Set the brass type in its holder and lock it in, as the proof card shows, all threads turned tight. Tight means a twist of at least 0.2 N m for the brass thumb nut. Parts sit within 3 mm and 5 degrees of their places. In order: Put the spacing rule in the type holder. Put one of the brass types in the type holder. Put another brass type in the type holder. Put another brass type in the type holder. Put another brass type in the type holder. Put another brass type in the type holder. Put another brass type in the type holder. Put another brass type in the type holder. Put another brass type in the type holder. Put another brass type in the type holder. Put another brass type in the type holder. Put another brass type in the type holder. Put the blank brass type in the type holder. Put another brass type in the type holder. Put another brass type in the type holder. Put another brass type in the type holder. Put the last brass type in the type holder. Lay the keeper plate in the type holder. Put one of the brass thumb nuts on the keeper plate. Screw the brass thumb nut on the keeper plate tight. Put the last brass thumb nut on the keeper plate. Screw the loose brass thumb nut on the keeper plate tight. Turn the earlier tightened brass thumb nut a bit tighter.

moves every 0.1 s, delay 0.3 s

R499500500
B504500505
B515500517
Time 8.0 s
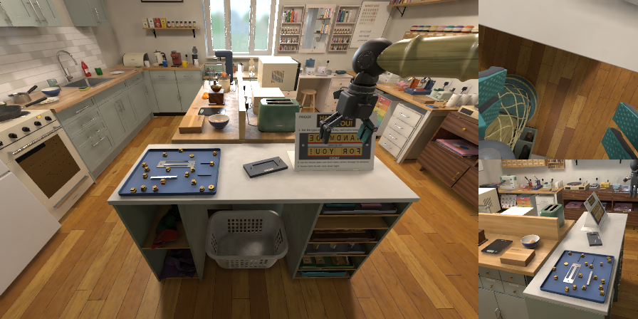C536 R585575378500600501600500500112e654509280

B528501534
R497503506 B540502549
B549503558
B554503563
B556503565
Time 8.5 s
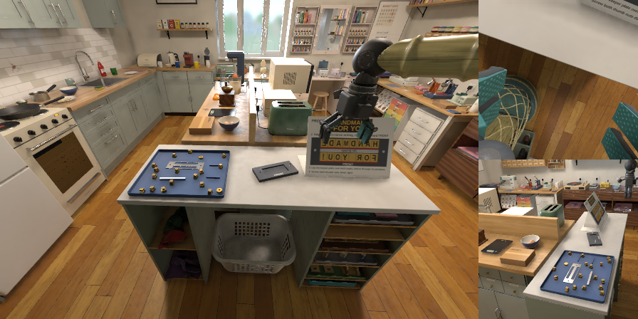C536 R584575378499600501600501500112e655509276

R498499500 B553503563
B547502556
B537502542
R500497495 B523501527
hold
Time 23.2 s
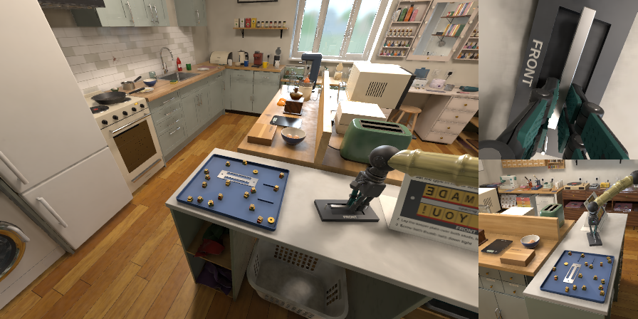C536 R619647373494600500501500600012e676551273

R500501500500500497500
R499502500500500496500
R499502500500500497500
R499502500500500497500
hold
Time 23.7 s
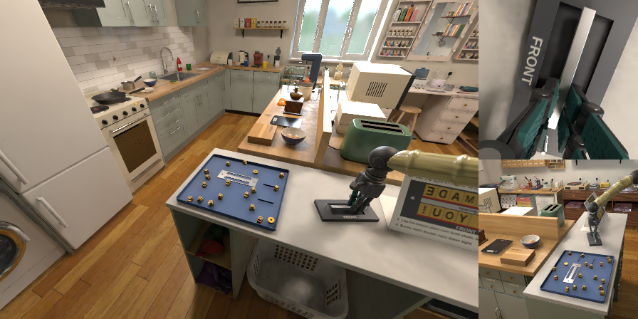C536 R620648373496600500501500600012e676550274

R499500499
hold
hold
hold
R499499500500500499514
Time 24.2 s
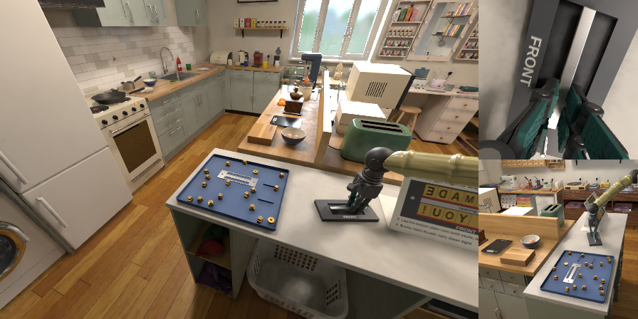C536 R620649373500600500501500600012e675548276

hold
R499499500500500500500
R500500500
R500499500
R499497500
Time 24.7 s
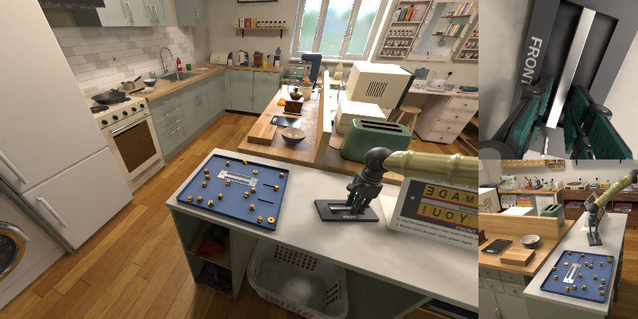C536 R619649373501600500501500600026e675548276

R499492500e502502496
R499484500
R499478500
R498476500
R493479500500500500497
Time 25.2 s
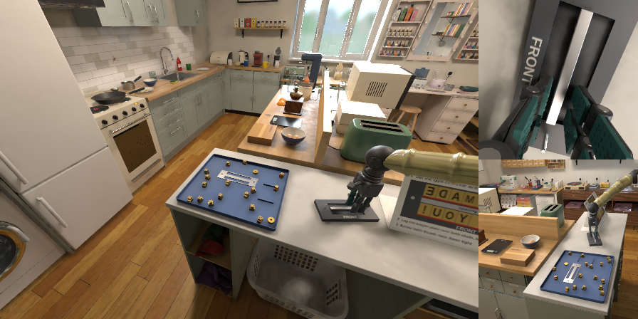C536 R619647373500600500501500600026e675548275

R485486502500501500500
R474493503499502500500e490488517
R460498505499502500500e484484527
R448499507500503500500e478479534
R440499507500504500500e472477540
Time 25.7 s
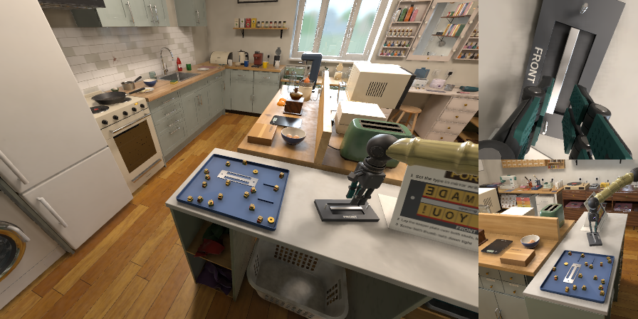C536 R615637374500600501502499600023e674545274

R436499507500504501500e468477542
R435500507500504501500e465479543
R434500508500504501500e462482543
R434500508501503501500e459484542
R434500508501504501500e458486540
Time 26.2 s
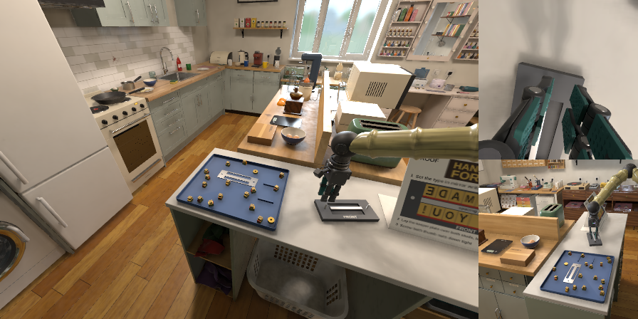C536 R585636377500600500508500600023e661533293

R434499508500504501500e455488540
R435499508500504501500e452489538
R435500508501504501500e451491535
R435500508501504501500e451494533
R434500508500504501500e449496531
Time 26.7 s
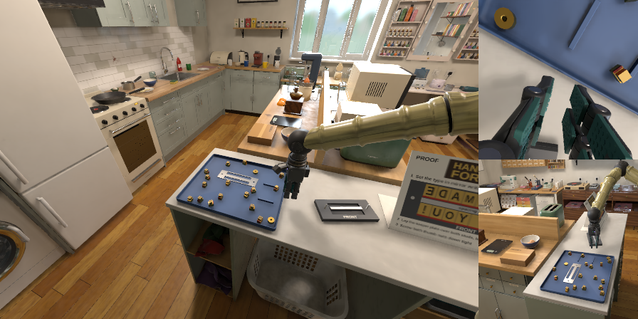C536 R550636382500600499515500599023e638525317

R435499509500504501500e448497528
R437500508501503501500e449499525
R441499507501503501500e453500521
R448500506501503501500e457502518
R454500507501503501500e462502514
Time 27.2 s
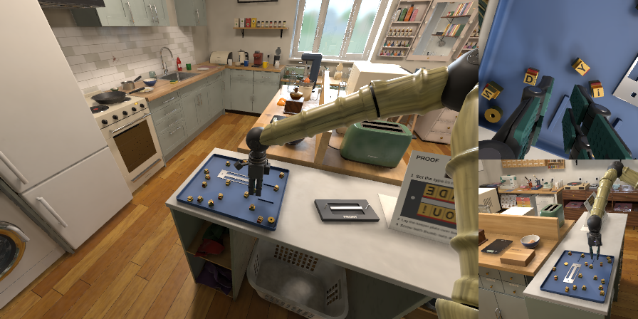C536 R515636386500600500522500597023e610521335

R461499506500503501500e468502511
R467499504500502501500e472503509
R472500503501502501500e477502507
R476501503
R480501502
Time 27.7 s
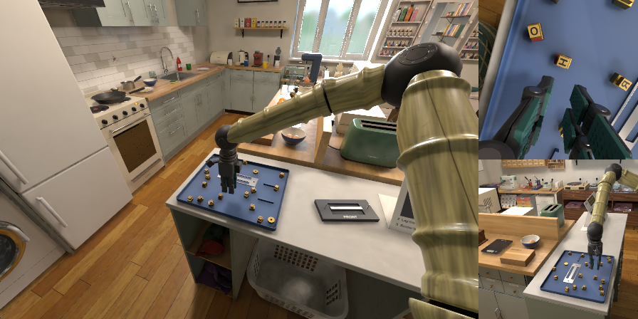C536 R490636390499600500527500596023e587522344

R485504502500501500500
R489508501
R492510501
R495508501
R497504500
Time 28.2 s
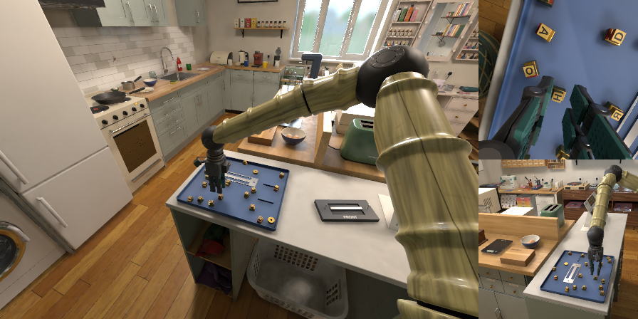C536 R479638391499600500529500596023e576523347

hold
hold
hold
hold
hold
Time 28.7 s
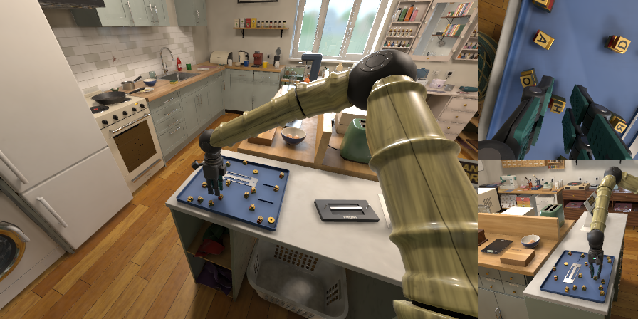C536 R477641391499600501529500596023e573525348

R500500500
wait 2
R500501501500502501500
R500503502500503501500
R500507502500504500500e500505502
R500510502500504500500
R500512502
R500512500
R500509499
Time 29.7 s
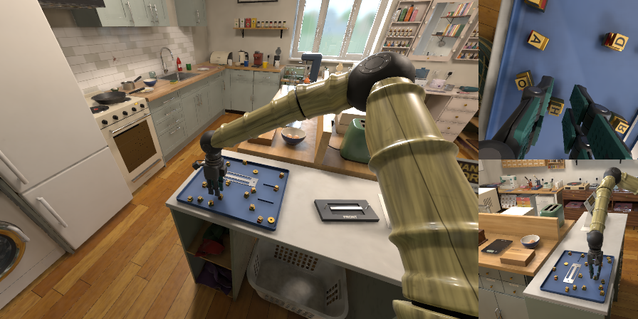C536 R477643392498600501534500594023e573526349

R500504500
hold
hold
R500500499500500500486
hold
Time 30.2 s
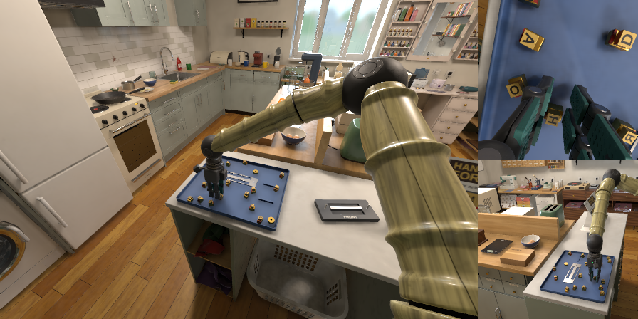C536 R477647393498600501535500594023e572528350

R500500500
hold
hold
R500500500500500500494
hold
hold
